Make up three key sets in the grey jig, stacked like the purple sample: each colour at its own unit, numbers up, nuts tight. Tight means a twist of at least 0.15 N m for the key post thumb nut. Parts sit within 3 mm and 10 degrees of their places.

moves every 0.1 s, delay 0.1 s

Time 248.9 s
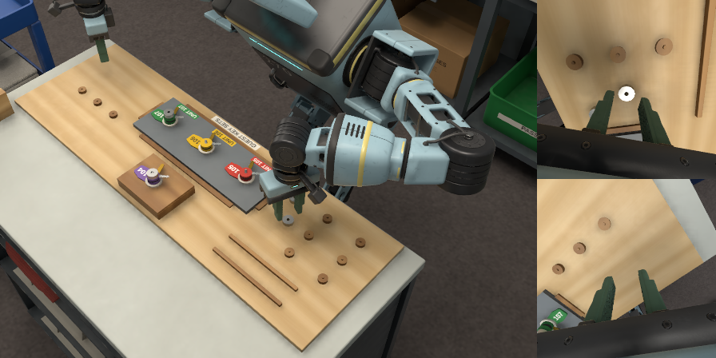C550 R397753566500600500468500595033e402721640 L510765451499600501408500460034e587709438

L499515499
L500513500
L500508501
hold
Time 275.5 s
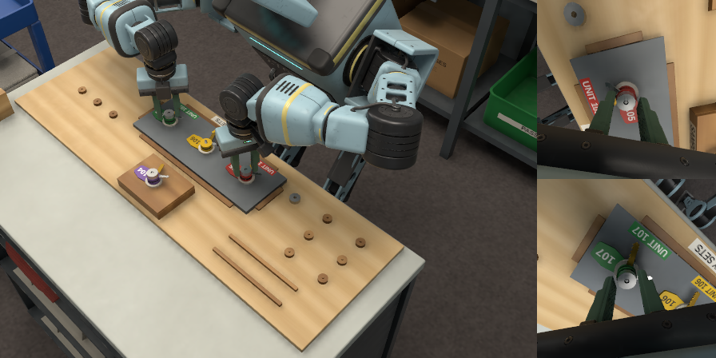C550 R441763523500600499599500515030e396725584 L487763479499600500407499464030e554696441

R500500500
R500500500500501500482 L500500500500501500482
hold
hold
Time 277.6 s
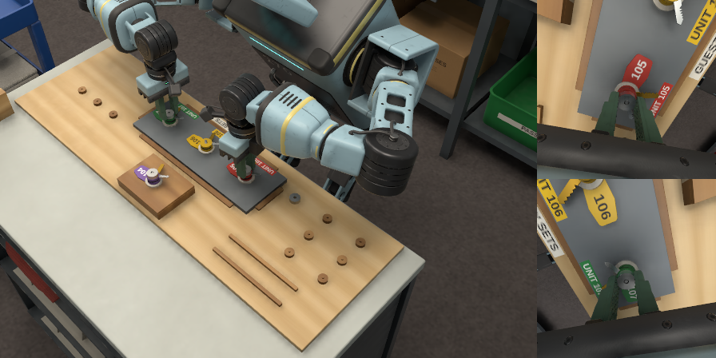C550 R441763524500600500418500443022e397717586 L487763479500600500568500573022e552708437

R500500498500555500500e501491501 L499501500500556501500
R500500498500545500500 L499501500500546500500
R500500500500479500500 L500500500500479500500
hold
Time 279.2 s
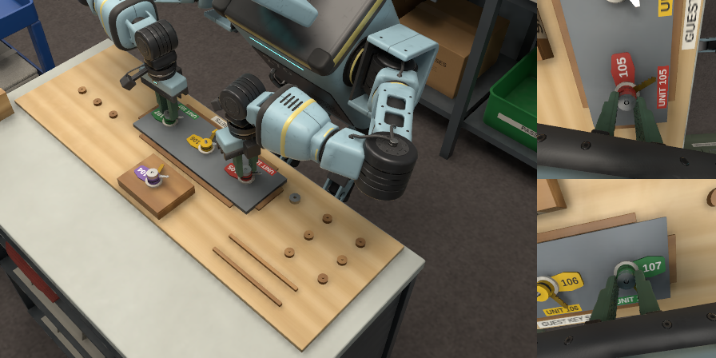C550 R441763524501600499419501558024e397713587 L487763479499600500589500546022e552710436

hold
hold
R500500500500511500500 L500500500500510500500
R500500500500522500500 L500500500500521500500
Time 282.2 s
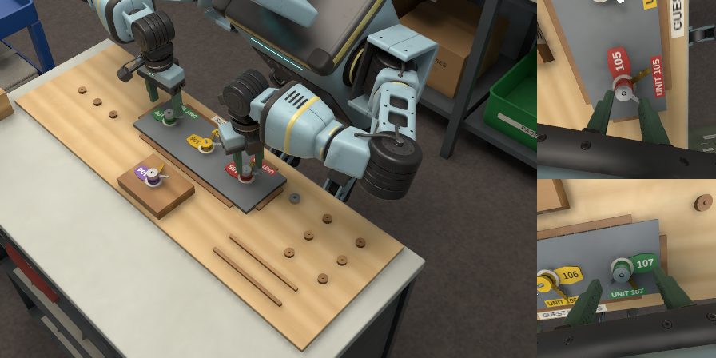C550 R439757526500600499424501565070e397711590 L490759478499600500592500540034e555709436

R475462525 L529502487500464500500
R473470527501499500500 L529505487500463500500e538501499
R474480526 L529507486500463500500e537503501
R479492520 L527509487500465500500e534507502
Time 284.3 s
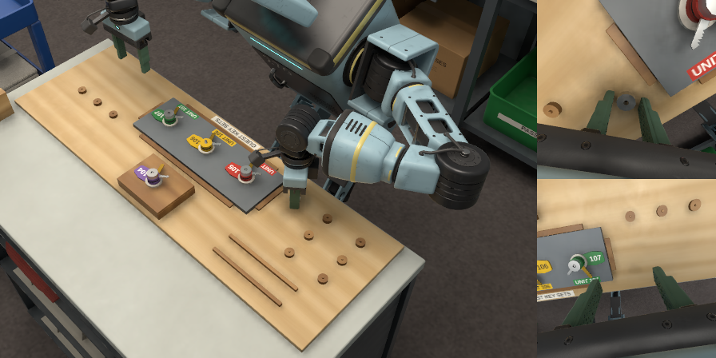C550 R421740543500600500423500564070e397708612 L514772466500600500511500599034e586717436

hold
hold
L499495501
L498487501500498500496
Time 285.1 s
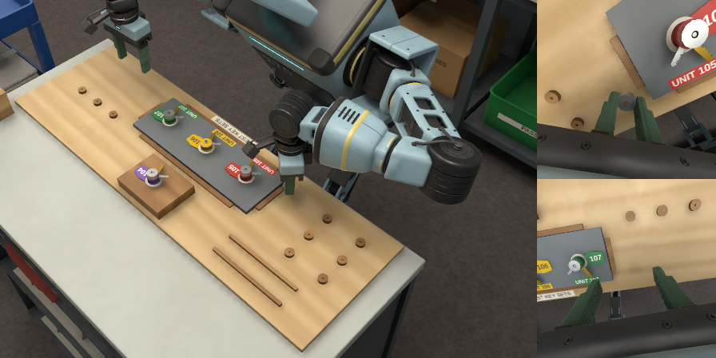C550 R421740543500600500423500564070e397708612 L509764470500600500489500599022e580712435

L467483523500462501500e458478504
L467489523500461501500e458479507
L468494523500461500500
L467497523500461500500
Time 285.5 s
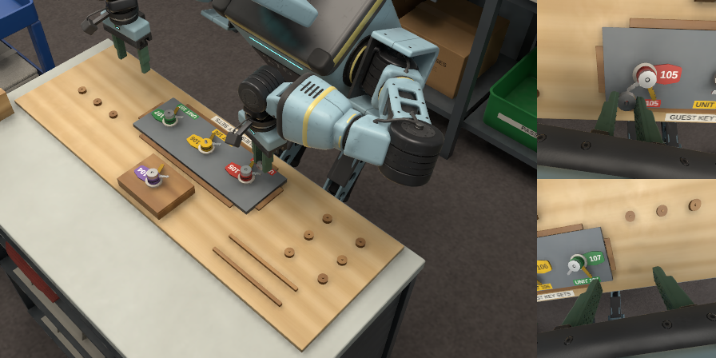C550 R421740543500600500423500564070e396708612 L495757480500600500438500578022e562702437

L467498523501461501500
L467498523501461501500
L468499523500461501500e464484519
L468499524500461500500e465483521
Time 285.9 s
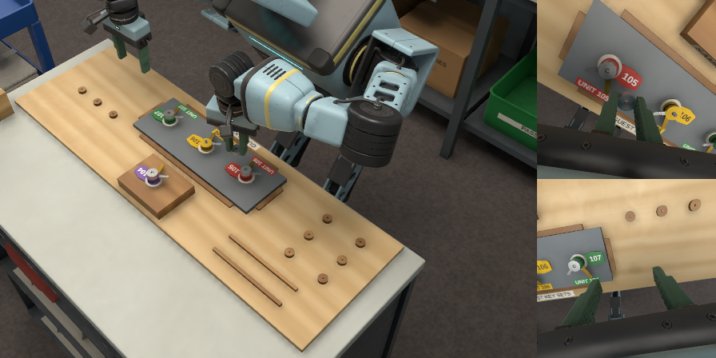C550 R421740543500600500423500564070e396708612 L480757490500600501405500530022e544696443

R500500500 L468500523500463501500
L471503520500466501500
L477506516500472501500
L484506512501480501500
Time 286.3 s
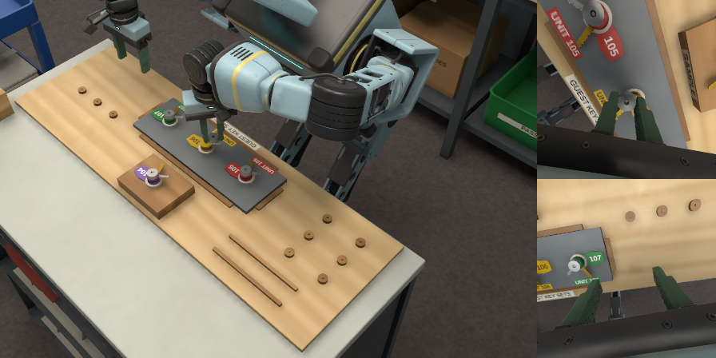C550 R421740543500600500423500564070e396708612 L467758500500600500403500477022e530690452

L491505507501488500500
hold
L499501500
hold
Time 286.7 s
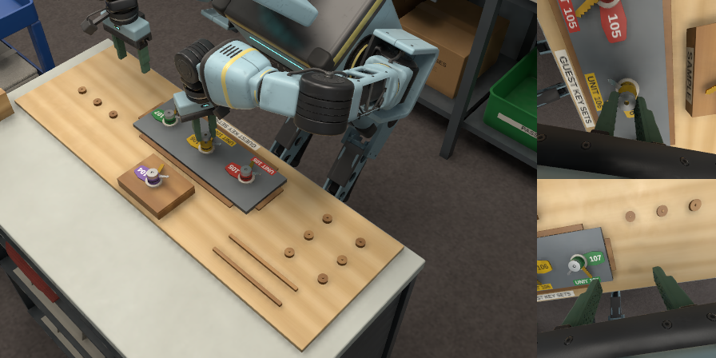C550 R421740543500600500423500564070e397708612 L464759502500600501407500463022e525690455

hold
L500501499
L500503498
L500504498
L500505499
L500505500
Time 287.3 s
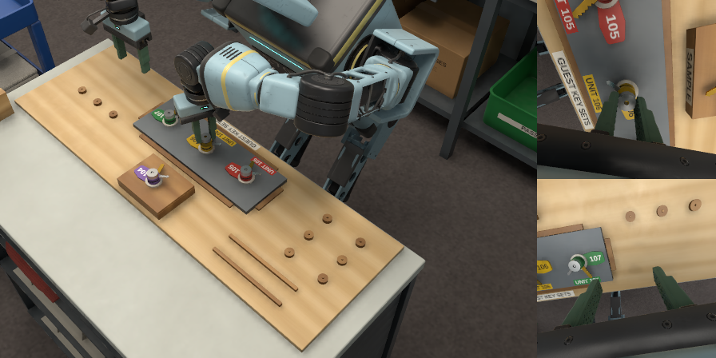C550 R421740543500600500423500564070e397708612 L464760502500600501407500463022e524691455

L500505500
L500505500
hold
hold
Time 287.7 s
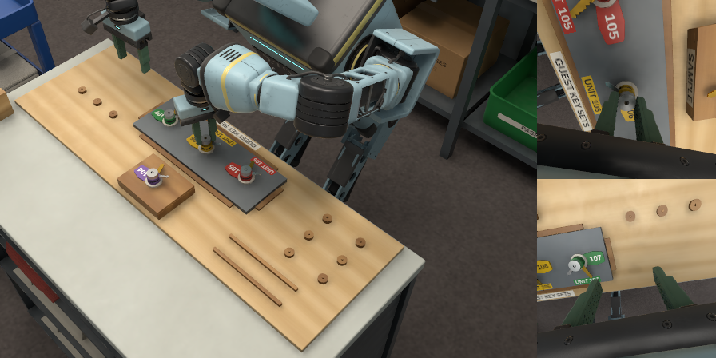C550 R421740543500600500423500564070e397708612 L464761502499600501407500463023e524691455

L500501500
L501498500
L500495500
L500492500
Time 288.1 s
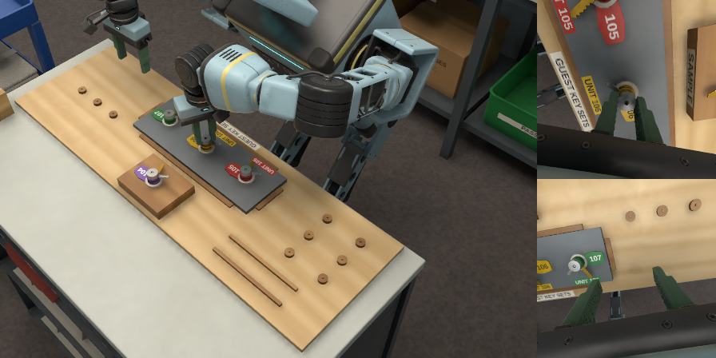C550 R421740543500600500423500564070e396708612 L464761502500600501407500463022e524691455

hold
hold
L500500500
hold
hold
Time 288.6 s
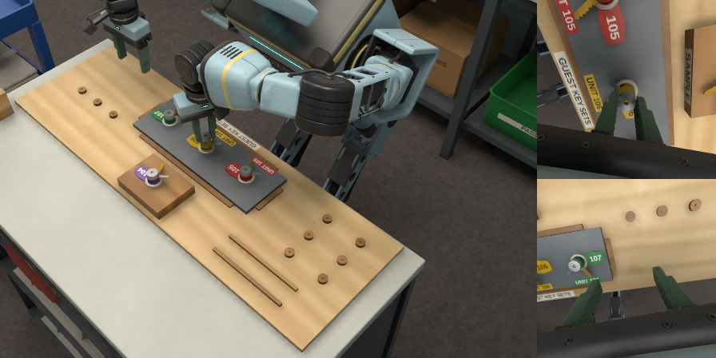C550 R421740543500600500423500564070e397708612 L464759502500600501407500463022e525690455

L500502500
L500504500
L500506500
L500505500
L500505500
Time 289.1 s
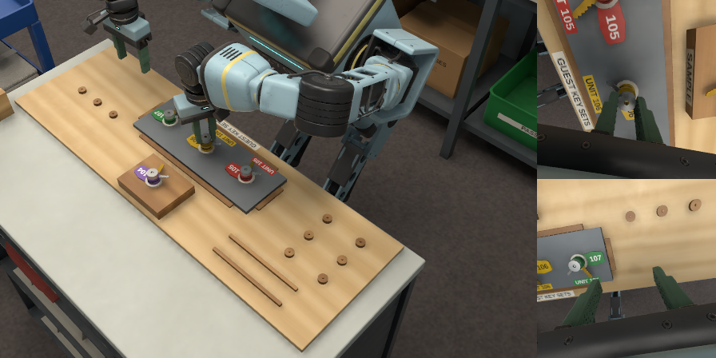C550 R421740543500600500423500564070e396708612 L464761502500600501407500463022e524691455

L500505500
L500504500501500500500
L500504500
hold
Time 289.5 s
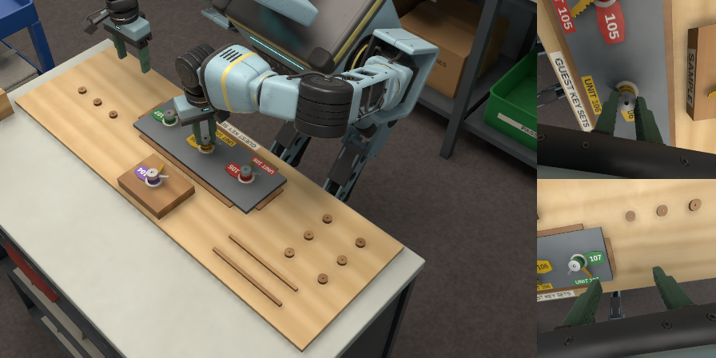C550 R421740543500600500423500564070e397708612 L464761502499600501407500463022e524692454

hold
hold
L500500500
L500500500500513501500
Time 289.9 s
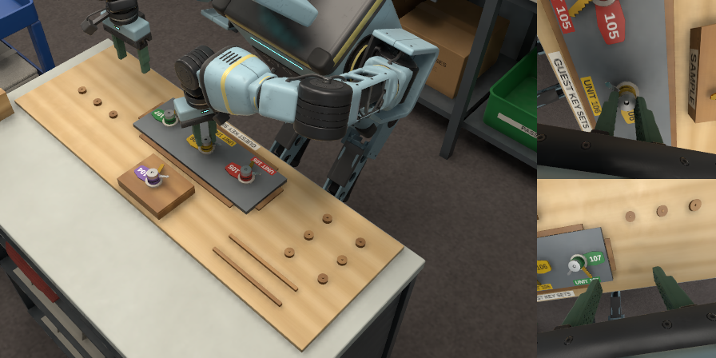C550 R421740543500600500423500564070e396708612 L464763502500600502407500463022e524692454

L500500500500535501500
L499500499499551501500e498511496
L499500499499556501500
L499500499499557501500
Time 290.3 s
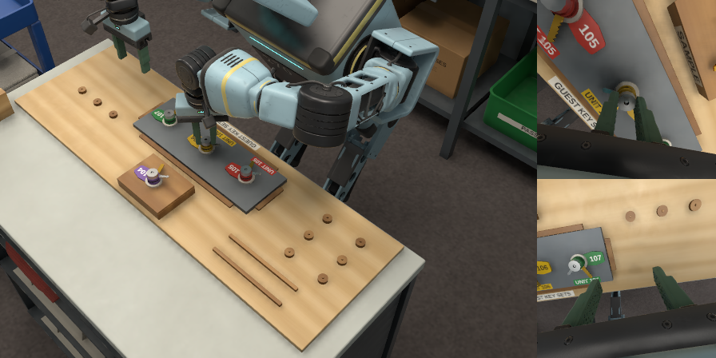C550 R421740543500600500423500564070e396708612 L464763502499600502400499508022e524695453

L499500499500557501500
L499500500500557501500e498511497
L499500500499557501500
L499500500499558501500
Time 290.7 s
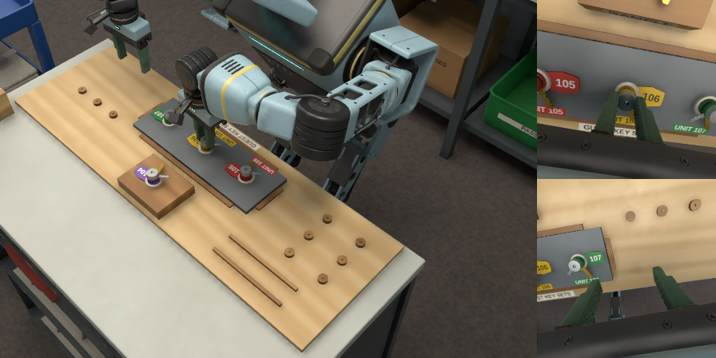C550 R421740543500600500423500564070e396708612 L464763502499600502440498580022e523701451

L499500500500558501500
L499500500500557501500e498510498
L499500500499557501500
L500501500499557501500
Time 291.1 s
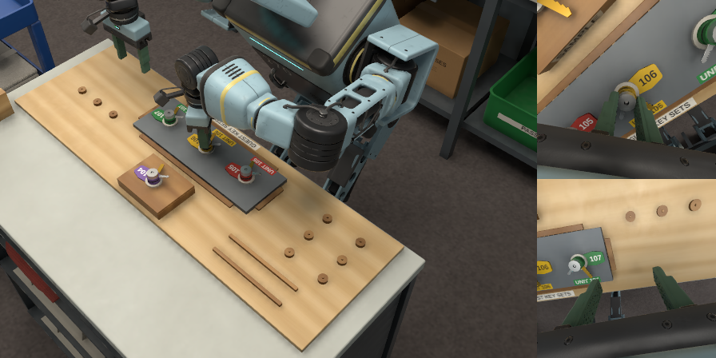C550 R421740543500600500423500564070e396708612 L464763502499600502523498597022e522706450

L500501499500557501500e500507498
L500500499500557500500
L500500499499557500500
L500500499499557501500
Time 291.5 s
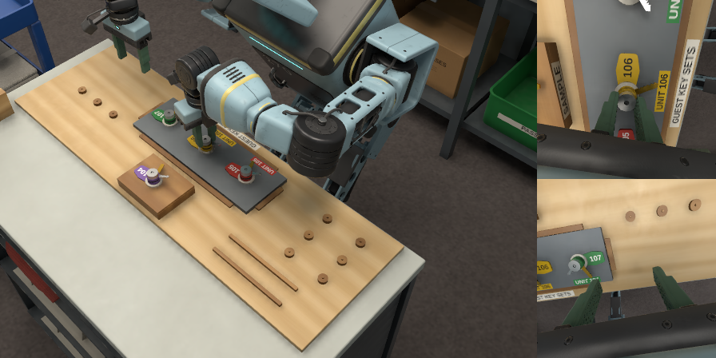C550 R421740543500600500423500564070e396708612 L464763502499600502589500546022e522710449

L500500499499557501500
L500501499499557501500
L500501500499557500500e498505500
L500501500499557500500
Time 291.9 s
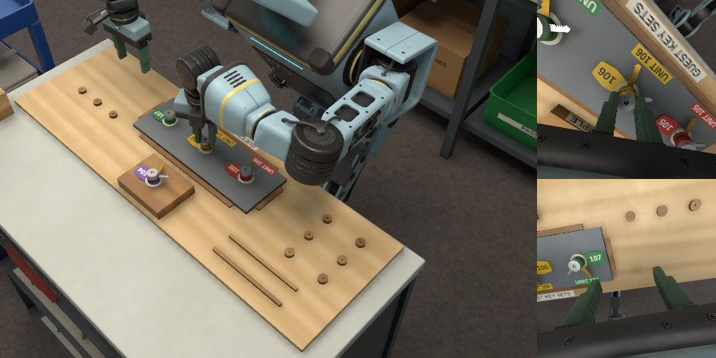C550 R421740543500600500423500564070e396708612 L464763502499600502593502463022e521715448

L500500499499557500500
L500500499499557500500
L500500499499557500500
L500501499500558501500e499505500
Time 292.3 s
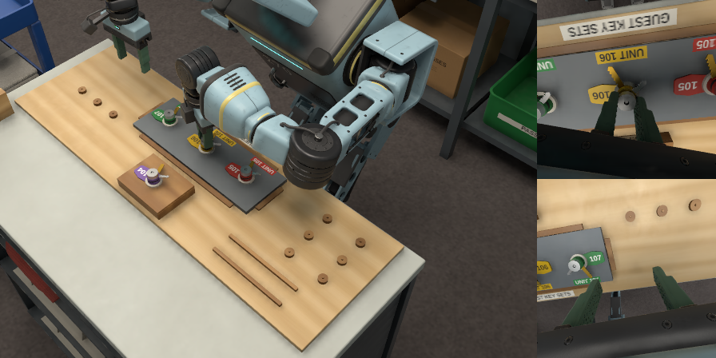C550 R421740543500600500423500564070e396708612 L464763502499600502533502406022e520718448

L500501499500558501500
L500500499499544500500
L500500499499521500500
hold
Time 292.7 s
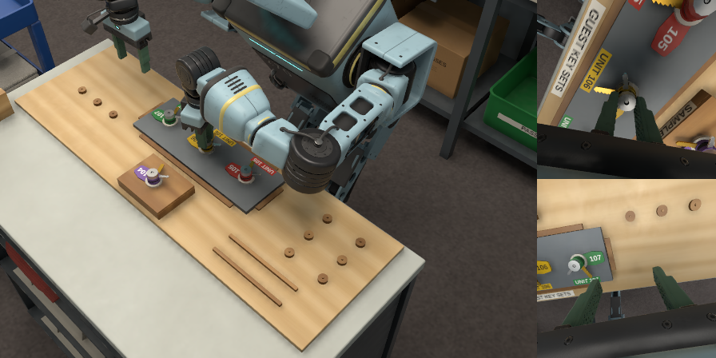C550 R421740543500600500423500564070e396709612 L464763502499600502456502410022e520720448

hold
L500500499499500500510
L500500499499500500508
hold
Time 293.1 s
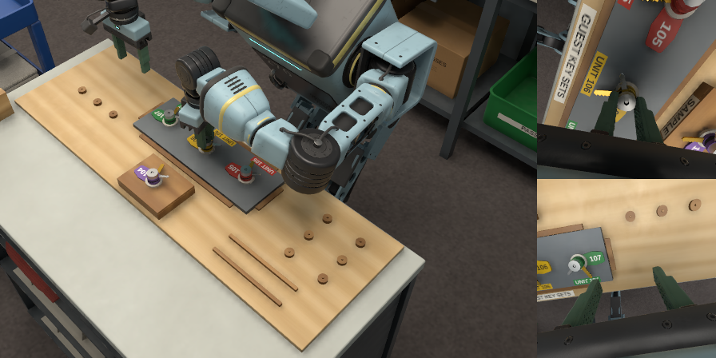C550 R421740543500600500423500564070e396709612 L464763502499600502451501413029e520720448

hold
L500500501500496500500
L500500500500476500500
L500500500500455500500
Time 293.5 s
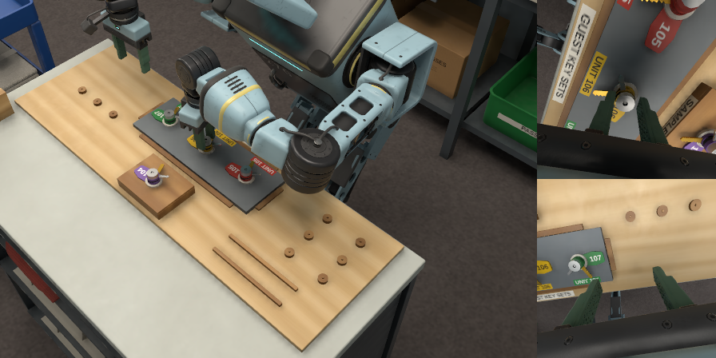C550 R421740543500600500423500564070e396709612 L464763502499600501453501412030e520720448

L500500500501446500500
L500500500501445500500e502491500
L500500500500444499500
L500500500500444499500
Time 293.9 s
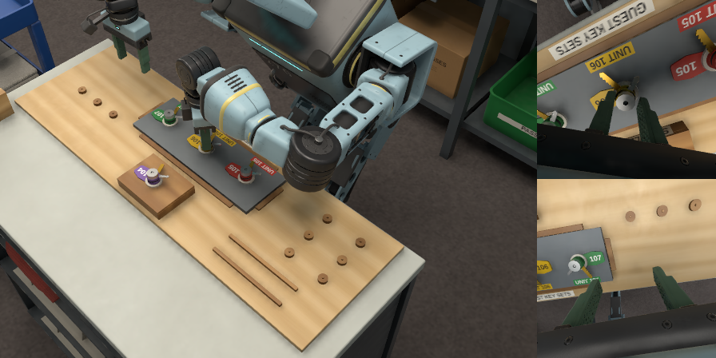C550 R421740543500600500423500564070e396709612 L464763502499600501525502403030e520718448

L499500500501444500500
L500500500501444500500
L500500500500445500500e501492501
L500500500500445500500
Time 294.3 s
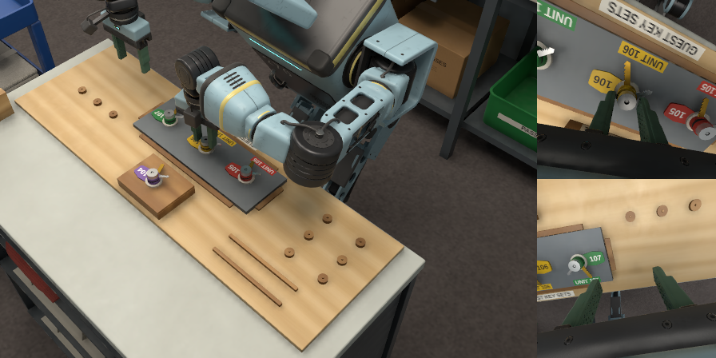C550 R421740543500600500423500564070e396709612 L464763502499600502589501455030e521715448

L500500500501444500500e501490502
L500500500501444500500
L500499500500444500500
L500500500500444499500
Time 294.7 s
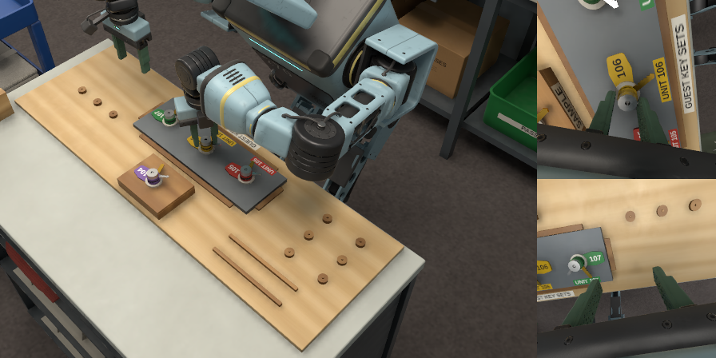C550 R421740543500600500423500564070e396709612 L464763502499600501593500536030e521711449

L500500500501445499500e503489501
L500500500501445500500
L500500500500444500500
L500500500500444500500
